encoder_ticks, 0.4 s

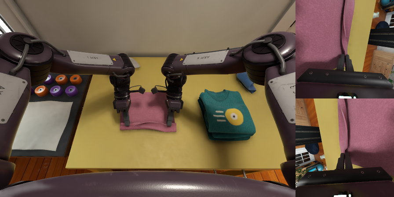R joints 90 12 -129 70 -70 48 56, 399 -100 809, -62 10 -77, 78 0 -63, 3. L joints 90 12 -128 71 -70 48 56, 399 95 809, -62 -11 -78, -78 0 62, 4. Torso joints 719. Base. Head 0 56. Camera 128 0 1418, 55 0 -83, 0 -100 0
3072,2183,583,2850,1255,2599,2683,3,3069,2183,592,2851,1255,2592,2688,4,719,0,0,2048,2048,2686

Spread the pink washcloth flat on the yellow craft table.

3091,2292,650,3033,1309,2412,2787,0,3087,2289,656,3029,1307,2413,2788,0,719,0,0,2048,2048,2686
